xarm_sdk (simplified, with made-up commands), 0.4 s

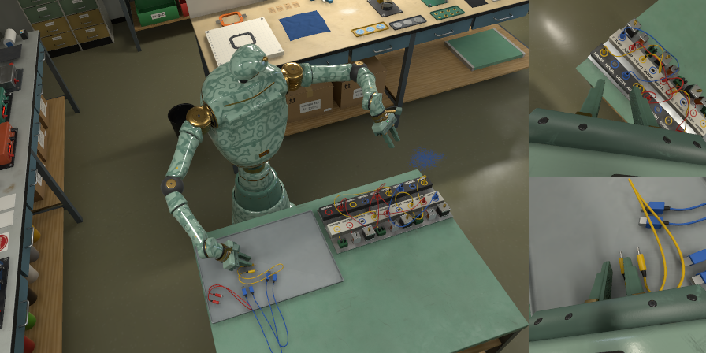R 562 -349 35, 28 62 -74, 91 -42 -1, 19. L 553 422 258, 57 18 -80, 33 -94 2, 40. Base. Camera 1425 -633 1640, -58 28 -77, 53 84 -9
right.set_servo_cartesian([561.6, -348.6, 35.2, -179.3, -42.5, 64.8])
right.set_gripper_position(145)
left.set_servo_cartesian([553.1, 421.6, 258.2, 178.6, -36.9, 20.2])
left.set_gripper_position(306)
base.move(0.0, 0.0, 0.0)

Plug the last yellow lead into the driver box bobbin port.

right.set_servo_cartesian([562.8, -349.2, 33.0, -179.3, -42.5, 64.8])
left.set_servo_cartesian([553.1, 421.5, 258.2, 178.6, -36.9, 20.2])
base.move(0.0, -0.2, 0.0)
